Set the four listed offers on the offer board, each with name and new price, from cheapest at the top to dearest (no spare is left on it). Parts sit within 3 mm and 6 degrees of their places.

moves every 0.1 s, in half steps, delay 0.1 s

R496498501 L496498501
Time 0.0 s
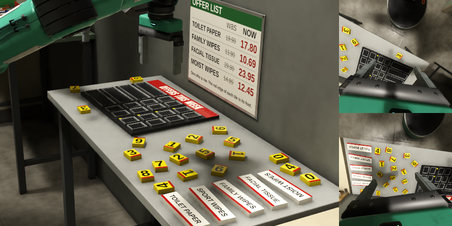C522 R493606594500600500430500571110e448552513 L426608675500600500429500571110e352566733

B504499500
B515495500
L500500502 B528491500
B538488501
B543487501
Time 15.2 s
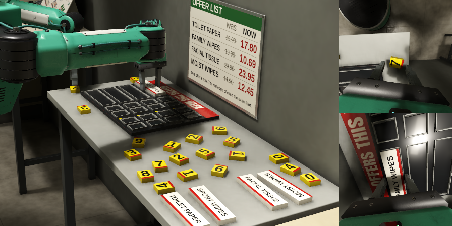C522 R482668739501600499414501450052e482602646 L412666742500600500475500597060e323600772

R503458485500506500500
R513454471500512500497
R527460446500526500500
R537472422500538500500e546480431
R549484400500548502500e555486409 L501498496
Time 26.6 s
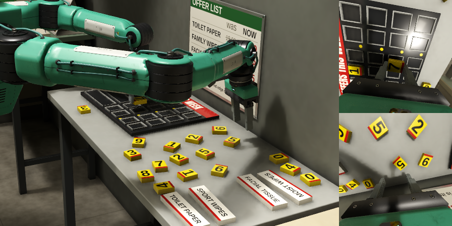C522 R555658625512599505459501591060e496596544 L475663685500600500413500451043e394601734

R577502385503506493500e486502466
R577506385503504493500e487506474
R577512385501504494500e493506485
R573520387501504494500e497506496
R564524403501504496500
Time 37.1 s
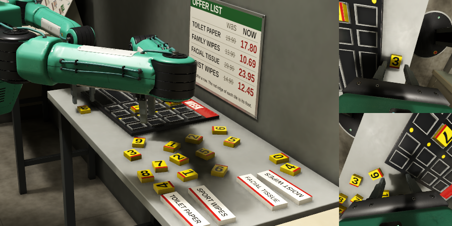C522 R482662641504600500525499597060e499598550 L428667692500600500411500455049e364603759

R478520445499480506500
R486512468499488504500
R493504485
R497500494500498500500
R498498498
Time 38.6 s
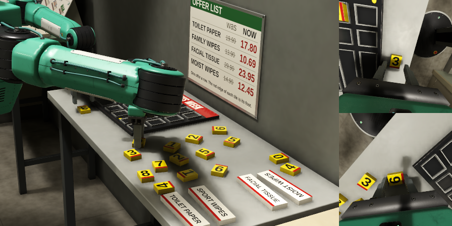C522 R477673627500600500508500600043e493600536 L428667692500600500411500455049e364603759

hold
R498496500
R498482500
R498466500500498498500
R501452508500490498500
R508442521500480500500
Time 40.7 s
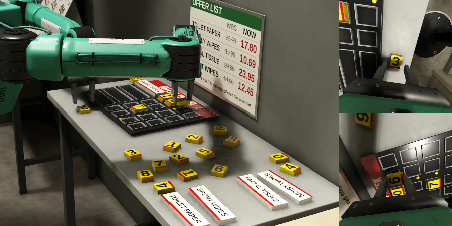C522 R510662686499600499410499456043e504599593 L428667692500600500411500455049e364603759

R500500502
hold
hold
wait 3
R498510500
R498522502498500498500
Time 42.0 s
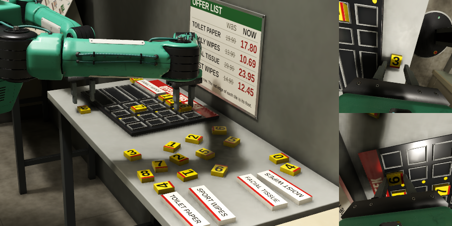C522 R511669688501600499413500450043e504601596 L428667692500600500411500455049e364603759

R498502500500500500510
R498502500500500500509
hold
hold
R498494498
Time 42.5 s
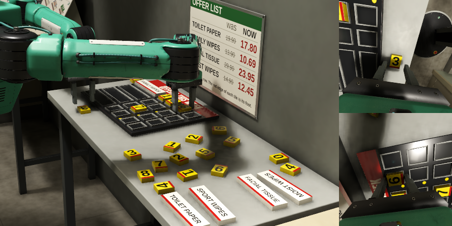C522 R511670688501600499413500450052e503601596 L428667692500600500411500455049e364603759

R498480498
R500466498
R506458489500506500500
R516456475500512500508
R534466451500520500500
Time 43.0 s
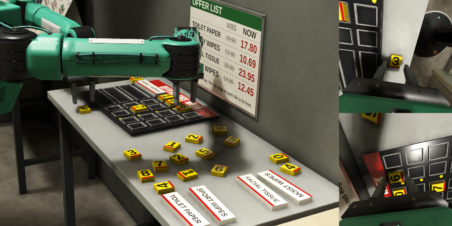C522 R513661685501600499411500454060e504598593 L428667692500600500411500455049e364603759

R552482428500532500500e505488438
R568502406502542500500
R577516395502546500500
R572524402500542502500
R558524418500536502500
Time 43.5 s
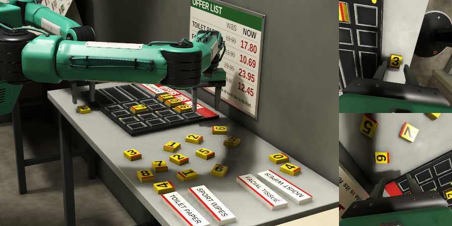C522 R530662663500600500401500486060e504598575 L428667692500600500411500455049e364603759

R539518444500526500500e497500470
R523510467500514498500e497500484
R510502486500506498500e500504498
hold
hold
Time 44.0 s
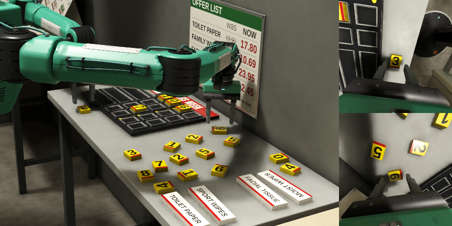C522 R538666652500600500400500503060e503599566 L428667692500600500411500455049e364603760

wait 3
R496496501
hold
R496496501
hold
hold
R498512502
R498526502500498500500
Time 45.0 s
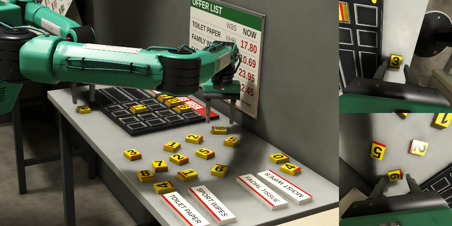C522 R538667652500600500400500503060e503599566 L428667692500600500411500455049e364603759

R498528502
R498520502500498500500
R496512501
R496504499500500500474
hold
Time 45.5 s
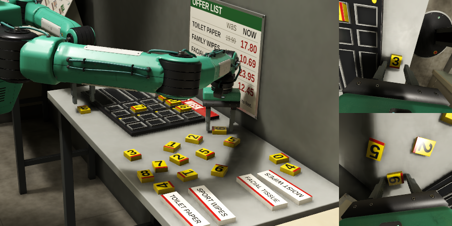C522 R538673653500600500400500502052e503602567 L428667692500600500411500455049e364603759

R498498500
hold
R496496501
R496482499
R496466501
R491450508500494500500
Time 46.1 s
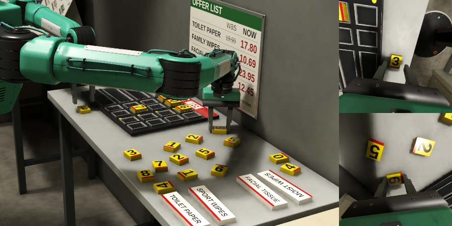C522 R538671653500600500400500502043e503601567 L428667692500600500411500455049e364603759

R483442517500488500500
R469446532500480498500e505478526 Le500504500
R456458549500470498500e507478537
R444482563500460500500
R437506570500454500500
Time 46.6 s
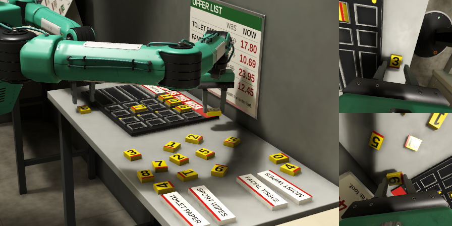C522 R531658662500600500402500482043e504596573 L428667692500600500411500455049e364603760

R441518566500458500500
R451516554500466500500
R464510537500476500500
R477506520500486500500
R489502508502494500500
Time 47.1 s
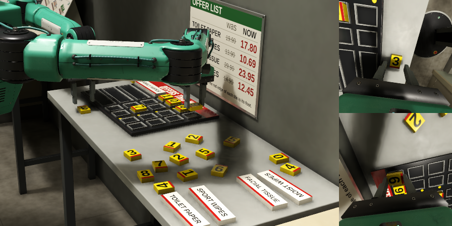C522 R519662676500600499412500453043e504598583 L428667692500600500411500455049e364603759

hold
R498498500500500500500
hold
hold
hold
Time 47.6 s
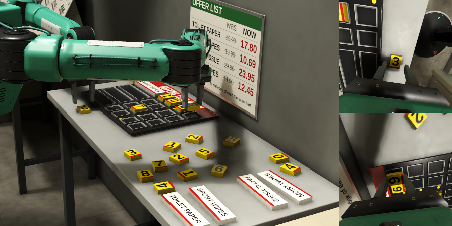C522 R517663677500600500413500450043e504599584 L428667692500600500411500455049e364603759

hold
hold
R498508500 L498506500500502500500
R498520500500500498500 L498514500500504500500
R496524501 L498516498500504500500
R496520501e500504510 L498516498500504500500
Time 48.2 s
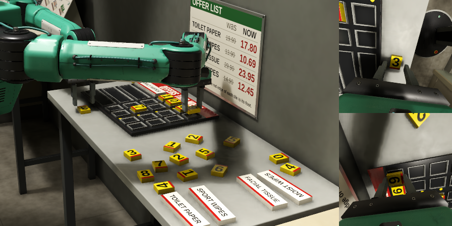C522 R518667677501600500413500450043e504600585 L428669692500600500410500457049e364605759

R496514501 L498518498
R498506500 L498518498
R498504500 L498512500
R498500500500500500510 L498506500500500500475
R498500500500500498509 L498502500
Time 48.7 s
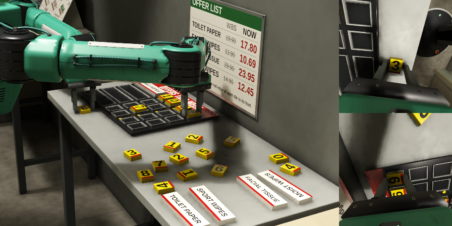C522 R518669677500600500413500450052e504601585 L428674691500600500409500458045e364607759

hold
R496498499500500500500
R496494499 L498496500
R498482498 L498482500
R498468498500502500500 L498466500500498500500
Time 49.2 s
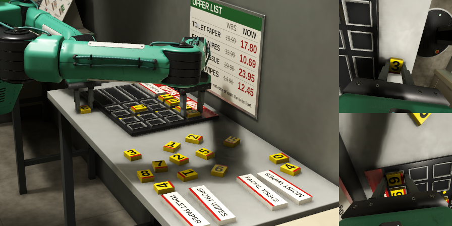C522 R517669677501600500413500450052e504601585 L428673692500600500409500458033e364607759

R502458489500510500500 L502452498500492500500
R510454476500520500508 L509442492500482500500
R522462451500536500500 L522442488500464500500
R532472429500554500500 L535452481500446500500
R544484407500574500500e495490426 L547470477500428500500
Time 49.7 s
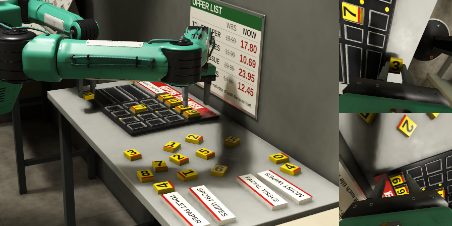C522 R521659669501600500404500470060e504597579 L432660690500600500420500439033e367601758

R550494393500586500500e489492417 L554488474500416500500
R553498387500590502500e485498415 L558500473502412500500
R552498385498592502500 L558506473502412498500
R552496385498592500500 L556512474502412498500
R552496385500590500500 L555516476500414498500
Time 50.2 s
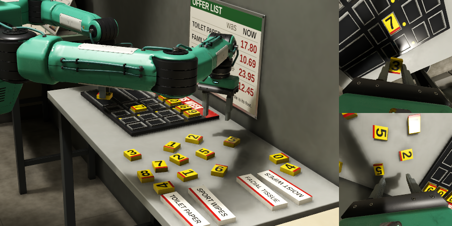C522 R538658635500600500419500559060e499596550 L450659682499600500498500400033e382601747

R552496385500592500500 L549520477500424498500
R553496387500592500500 L539520481500436498500
R553498387500590500500 L524514488502456500500
R553498387500592500500 L513508494502474500500
R553500387498592500500 L506502497
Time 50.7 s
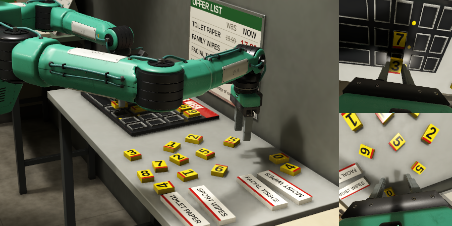C522 R553658603500600500495500600060e491597533 L460664677499600500548501413033e390604739

R552506385498590500500
R553514387500590500500e486496476
R553522389500588498500
R545524402500578498500
R534524421500564500500 L496500501
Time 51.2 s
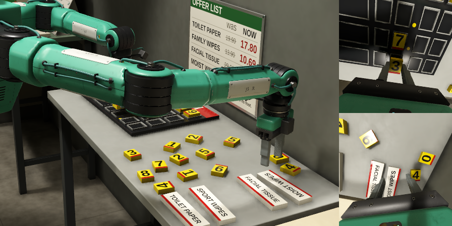C522 R568663573500600500571500570060e486597526 L460664677500600500549500413033e390604739

R525518447498544498500
R512510467498526498500
R503502485
R499496496500502498500
hold
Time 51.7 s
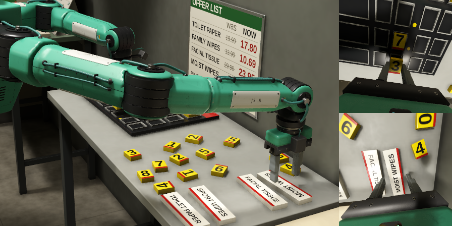C522 R572666564500600500586500551060e486597526 L460664677500600500549500413033e390604739

R496496501500500500500
hold
R498498500
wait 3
R496504501 L498510500500498500500
R496512501 L498522500
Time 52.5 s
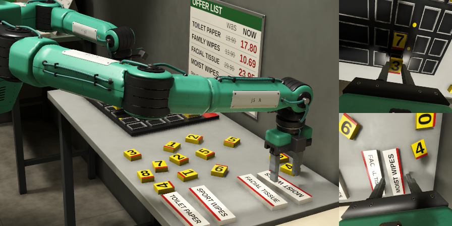C522 R572666564500600500586500551060e487597526 L460664677500600500549500413033e390604739

R498514500 L498524498
R498514500 L498518498
R496516501 L498512500
R496516499 L498506500
R498512498 L496502501
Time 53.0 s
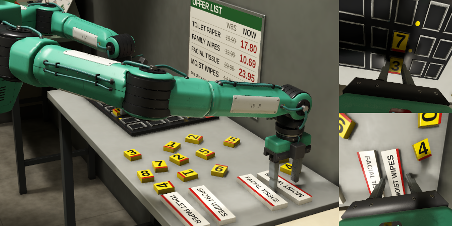C522 R572672564500600500586500551060e487599527 L460670677500600500550500413033e390607738

R498504500500500500474 L496502501500500498510
L498500500500500500509
R496496501 L498498500500500500500
hold
R498494498 L496496499
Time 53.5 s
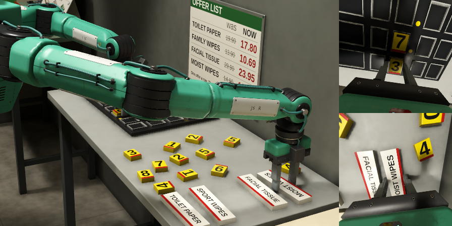C522 R572673564500600500586500551043e487599527 L460670677500600500550500413042e390607739

R498482498 L496482499
R496466503 L496466501
R488450512500494500500 L489448508
R480440524500486500500 L479436518500500500538
R466440549500474500500 L460428536
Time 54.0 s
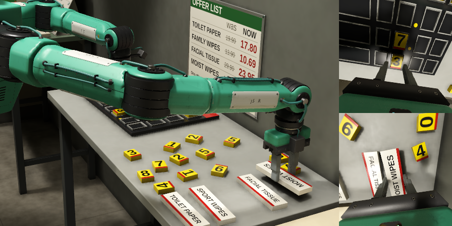C522 R571665566500600500584500554043e486598526 L459661678500600500550500413042e389604740

R452450574500462500500 L444424553
R438468595500450500500 L427426568
R426488609500442500500 L417432578
R423496615500438500500 L411450583
R424498617500436502500 L409470583
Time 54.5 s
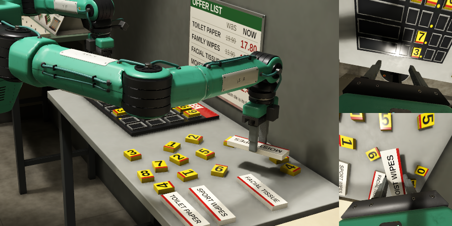C522 R555657590501600499552500585043e486597526 L442642696501600500550500413080e372593755

R424498619500436502500 L411486583
R424498617500438500500 L412496585
R423498615502438500500 L410500585
R423498615502438500500 L409500583
R424498617500436500500 L411500583500500500500
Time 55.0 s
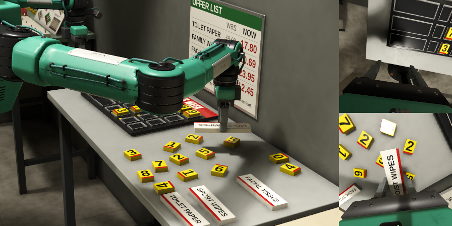C522 R535657623500600500494500600043e493599537 L417640720500600500550500413080e342593769

R424498617500436500500e536468587 L415500580e437508509
R423498615500438502500e533460594 L425500570e399502504
R425494615500438500500e530484598 L437500558498500498500e413494500
R423498615500438500500 L456498538
R425496615502438500500 L476498523
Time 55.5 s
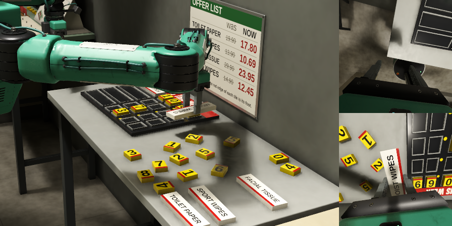C522 R514657656500600499437501578043e502595561 L398640739500600499550499413080e312594772

R425500615502438500500 L488498510
R425500615502438500500e506500621
R425498615502438500500e496496625
R425496615502438500500e486500626
R423500615500438500500e478504628
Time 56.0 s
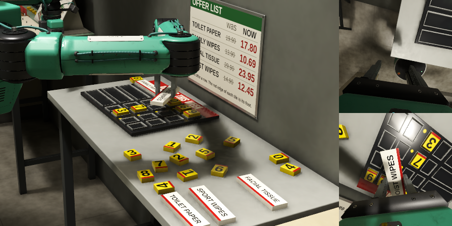C522 R492657692500600500402500522043e503596599 L396640741500600500550500413080e307594772

R425504615500438500500e468506626
R427512615502438500500e459510623
R428516610502438500500e452516618 Le504504501
R436518595502446500500e449520603
R449518578502458500500e453514580
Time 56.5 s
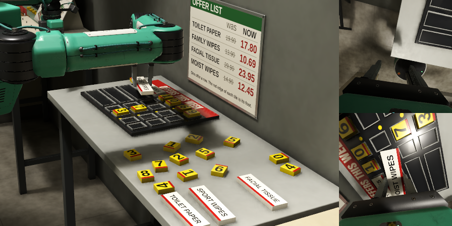C522 R472661723500600499407499464043e492598632 L395640742500600500550500413080e307594772

R467512553504472499500
R481508530502482500500
R494502511
hold
hold
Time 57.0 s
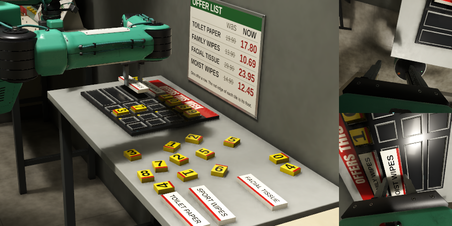C522 R467663732500600499413500450043e486600641 L395640741500600500550500413080e307594772

hold
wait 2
R501498496 L501498496
R503498493 L503498495
hold
hold
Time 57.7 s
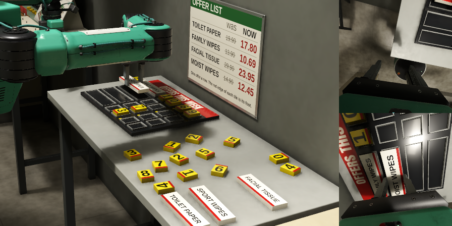C522 R467663731500600500413500450043e487600640 L396640741500600500550500413080e308594772

L499498496
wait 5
R500510498
R500522498500498498500
R499526496
R499520496
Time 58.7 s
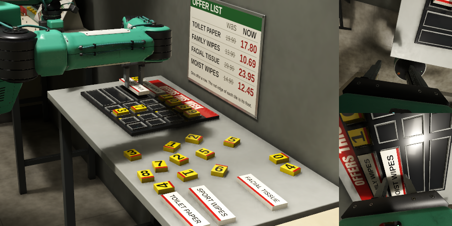C522 R467666732501600499414500449043e486602641 L396640741500600500550500413080e308594772

R499514496
R500508498
hold
R500502498502500500510
R500502498502500500509
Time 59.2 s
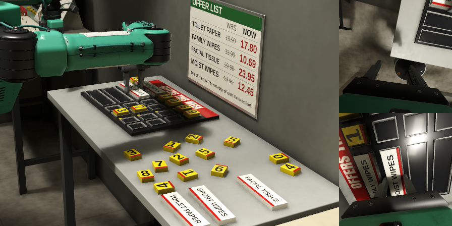C522 R467669731501600499414500449044e486603641 L396640741500600500550500413080e308594772

hold
hold
R499494496
R499482496
R501468496
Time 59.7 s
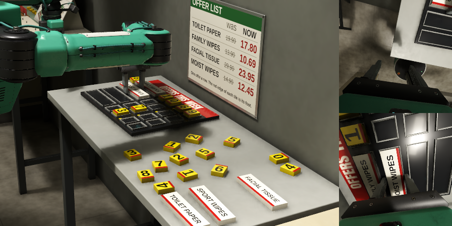C522 R467670731501600500414501449052e486603640 L396640741500600500550500413080e308594772

R505458485500498500500
R509456470500496500508e515474481
R516462444500492500500e530472454
R524470418500488500500
R533486392500486500500
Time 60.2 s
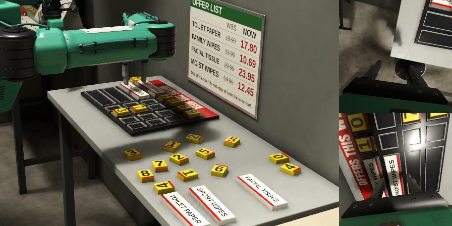C522 R470659723502600500416501445060e493597629 L396641741500600500550500413080e308595772

R539492377500484500500
R539500369498482500500e541498381
R539500369498482500500e533496376
R541500369498482502500e524500372
R541502369498480502500e517502367
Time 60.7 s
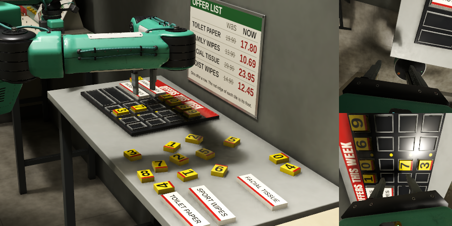C522 R479658693502600500425502434060e503596602 L396640741500600500550500413080e308594772

R541500369500480500500e504500367
R539500369498482500500e494502367
R539504369498482500500e484504369
R539510369498482500500e474504368
R540516371500482500500e464504370
